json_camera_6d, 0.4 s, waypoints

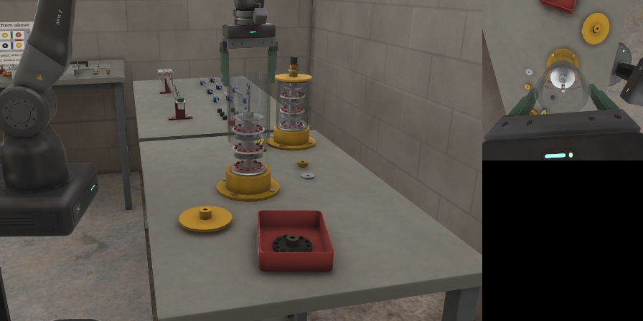R 18 -186 1120, 0 94 34, -94 12 -32, 99. Base. Camera 475, 0 -94 -34
{"arm": {"position": [0.018, -0.186, 1.120], "rotation": [0.338, 0.320, -0.885, -0.941, 0.119, -0.317], "gripper": 0.099}, "base": [0.000, 0.000, 0.000]}

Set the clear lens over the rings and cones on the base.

{"arm": {"position": [0.017, -0.134, 1.140], "rotation": [0.338, 0.320, -0.885, -0.941, 0.118, -0.317], "gripper": 0.094}, "base": [0.000, 0.000, 0.000]}
